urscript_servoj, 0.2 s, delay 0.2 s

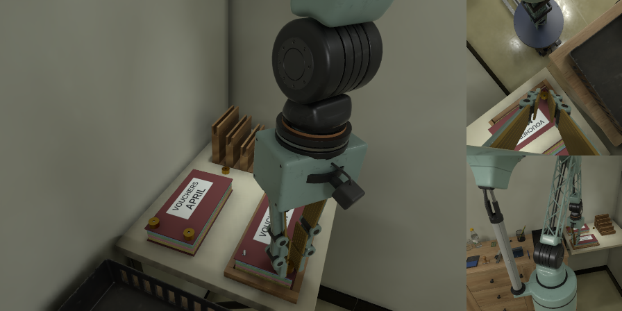R joints 33 35 138 1 7 -170, 464 -278 75, 0 0 -100, 70 71 0, 21. Torso joints 143. Camera 423 61 510, 33 -76 -57, -92 -40 1
servoj([0.5719, 0.6174, 2.4014, 0.0233, 0.1213, -2.9588])
rq_move(225)
set_torso([0.143])

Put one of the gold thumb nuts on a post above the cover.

servoj([0.5731, 0.6195, 2.4032, 0.0117, 0.1148, -2.3687])
rq_move(238)
